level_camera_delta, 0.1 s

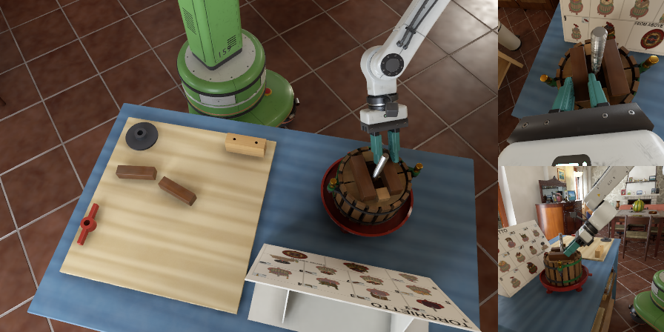R 285 835 458, 12 70 -71, -99 0 -17, 29. Base. Camera 1014, -5 88 47, 100 5 0

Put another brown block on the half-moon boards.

R500500500500500500510 B500500500
